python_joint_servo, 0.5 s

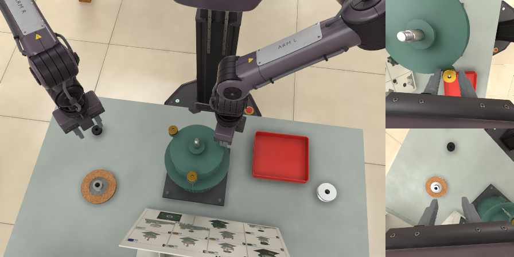R joints 105 55 -115 103 -76 5 93, 470 -285 281, 0 0 -100, -70 72 0, 47. L joints 110 18 -130 110 -53 7 -99, 412 81 227, 0 0 -100, -99 11 0, 34. Torso joints 855. Base. Camera 842 75 1178, -42 -8 -90, -16 99 -2
right.servo_j([1.831, 0.969, -2.010, 1.803, -1.319, 0.090, 1.616])
right.gripper.move(0.047)
left.servo_j([1.916, 0.320, -2.269, 1.924, -0.921, 0.115, -1.721])
left.gripper.move(0.034)
torso.move(0.855)
base.move(0.000, 0.000, 0.000)

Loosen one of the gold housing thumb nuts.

right.servo_j([1.837, 0.969, -2.017, 1.806, -1.313, 0.092, 1.990])
left.servo_j([1.981, 0.264, -2.349, 1.935, -0.828, 0.150, -2.681])
left.gripper.move(0.013)
